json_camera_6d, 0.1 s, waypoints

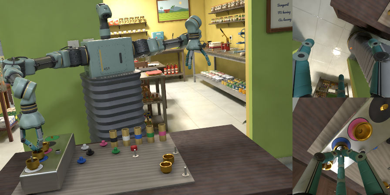R -442 200 1114, 9 97 24, 93 -17 31, 3, tips 0 -10 146, 8 4 146, -8 4 146. L 291 -194 1635, 9 97 23, -52 25 -82, 142, tips 0 82 147, 71 -41 147, -71 -41 147. Base. Camera 561, -10 -97 -23
{"right": {"position": [-0.442, 0.200, 1.114], "rotation": [-0.343, -0.195, 0.919, 0.935, -0.165, 0.314], "gripper": 0.003, "thumb": [0.000, -0.010, 0.146], "index": [0.008, 0.004, 0.146], "middle": [-0.008, 0.004, 0.146]}, "left": {"position": [0.291, -0.194, 1.635], "rotation": [0.846, 0.049, -0.530, -0.525, 0.246, -0.815], "gripper": 0.142, "thumb": [0.000, 0.082, 0.147], "index": [0.071, -0.041, 0.147], "middle": [-0.071, -0.041, 0.147]}, "base": [0.000, 0.000, 0.000]}

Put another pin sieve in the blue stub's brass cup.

{"right": {"position": [-0.441, 0.206, 1.116], "rotation": [-0.342, -0.194, 0.919, 0.935, -0.166, 0.313], "gripper": 0.000, "thumb": [0.000, -0.002, 0.143], "index": [-0.003, -0.001, 0.140], "middle": [0.002, -0.001, 0.140]}, "left": {"position": [0.290, -0.194, 1.635], "rotation": [0.846, 0.049, -0.530, -0.525, 0.245, -0.815], "gripper": 0.142, "thumb": [0.000, 0.082, 0.147], "index": [0.071, -0.041, 0.147], "middle": [-0.071, -0.041, 0.147]}, "base": [0.000, 0.000, 0.000]}
